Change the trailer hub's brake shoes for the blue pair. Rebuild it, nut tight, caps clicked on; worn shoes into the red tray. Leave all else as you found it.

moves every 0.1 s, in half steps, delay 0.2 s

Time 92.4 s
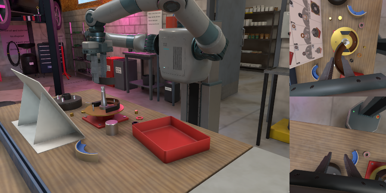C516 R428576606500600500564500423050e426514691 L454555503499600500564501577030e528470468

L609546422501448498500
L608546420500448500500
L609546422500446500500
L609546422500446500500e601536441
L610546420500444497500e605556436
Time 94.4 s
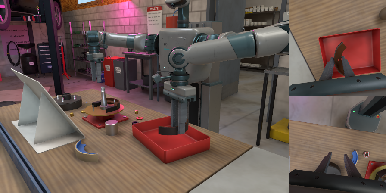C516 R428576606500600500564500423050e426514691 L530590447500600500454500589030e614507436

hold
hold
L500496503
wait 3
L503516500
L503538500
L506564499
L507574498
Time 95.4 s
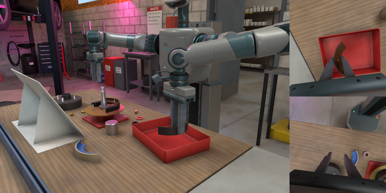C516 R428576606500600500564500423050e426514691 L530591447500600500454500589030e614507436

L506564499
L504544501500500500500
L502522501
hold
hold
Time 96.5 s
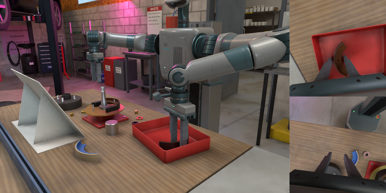C516 R428576606500600500564500423050e426514691 L531605447500600500454500589047e611513435

L502480501
L502460501
L498440506500502500500e503478503
L490428515500504500500e493470502
L471430541500512500500e467460499
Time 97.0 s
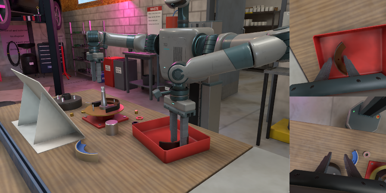C516 R428576606500600500564500423050e426514691 L531601447500600500454501589047e612512435

L449438567500520500500e437456495
L433444590500530500500e406452495
L425448599500536500500e390450497
L423448605500542500500e382448504
L423448605502546501500e379448511
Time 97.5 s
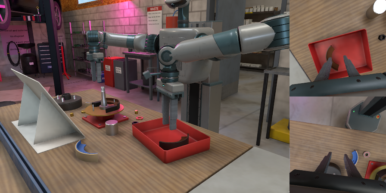C516 R428576606500600500564500423050e426514691 L522588458500600499466501594047e604504435

L425448606503548500500
L425448606503550500500
L423450605500552500500
L423450605502554501500e380456538
L423448605502554501500
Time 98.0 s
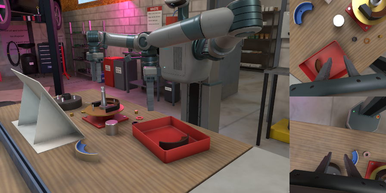C516 R428576606500600500564500423050e426514691 L504576481500600499501501600047e578492437

L423448605502554501500
L424448604500554500500
L424448604502552501500e389470561
L423448605502550501500e395470567
L424450604502546501500
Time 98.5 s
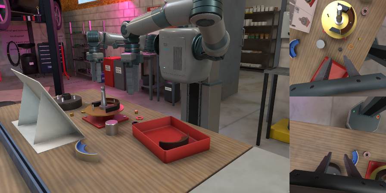C516 R427576606500600500564500423050e426514691 L487566503500600499541501591047e551483447

L426462602502542501500
L428478599502538501500
L432502594502532501500
L440526585500528500500e413520568
L457554561500518500500e432532548
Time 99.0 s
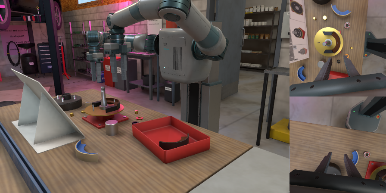C516 R427576606500600500564500423050e426514691 L470558525500600500568500573047e529478462

L476578535502512501500e451544524
L493604512
L502618501
L504614498
L503596500
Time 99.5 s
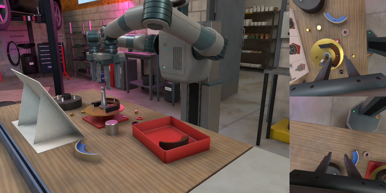C516 R427576606500600500564500423050e426514691 L462573536501600500576499565047e515485471

L502568501
L503544500
L503520500
hold
hold
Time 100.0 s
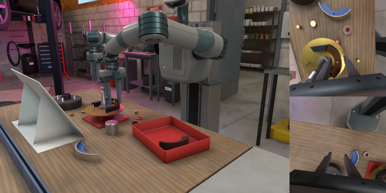C516 R427576606500600500564500423050e426514691 L462590535500600500576500565047e511497470

hold
hold
L503498500
hold
L504500498
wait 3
L503498500500500500460
L503498500500500500460
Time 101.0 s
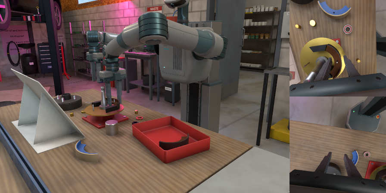C516 R427576606500600500564500423050e426514691 L462591535500600500576500565047e511498470

L503498500500500500460
L503498500499500502490
L503494500500500500490
L503484500500500500490
L503468500
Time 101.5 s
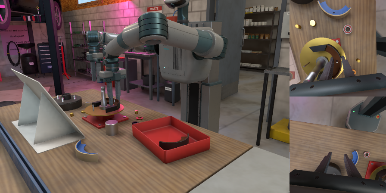C516 R427576606500600500564500423050e426514691 L462591535500600500576500565030e511498470

L503442500
L503418500e515450504
L503396500
L503386500
L502386501
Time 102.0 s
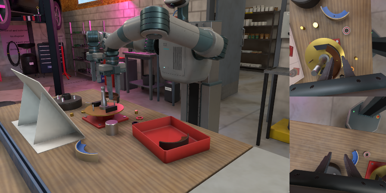C516 R427576606500600500564500423050e426514691 L462581535500600500576500565030e512493470

L505394497500498500500
L518412481500492500500
L536430463500482500500
L557452438500470500500e570466457
L572472419500462500500e586474444
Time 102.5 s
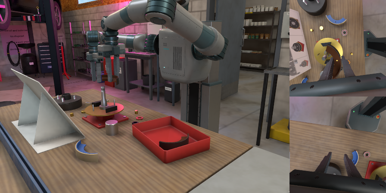C516 R427576606500600500564500423050e426514691 L464559534500600500574500567030e518481470

L579502415500454500500
L579530415498448499500
L577550416498442499500
L578560412498438499500
L581562411500434500500e591528438
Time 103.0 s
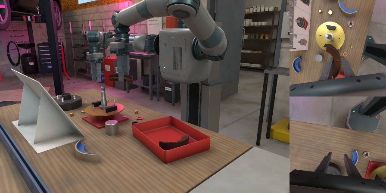C516 R428576606500600500564500423050e426514691 L479558517500600500550500587030e536476458

L583564410500430500500e595530441
L583564410500430500500e597536446
L583564410500432500500e601540451
L583564410500436500500e605542455
L583564410498440499500
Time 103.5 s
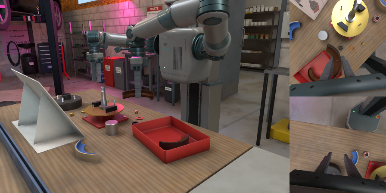C516 R428576606500600500564500423050e426514691 L496572498500600500501500600030e556483445

L581562411498446499500
L576558418498454499500
L562546432500466500500
L545532452500478500500
L525516474
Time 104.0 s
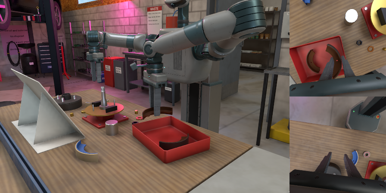C516 R428576606500600500564500423050e426514691 L513586479500600500460500592030e580493436

L512506489
hold
hold
hold
L502518501
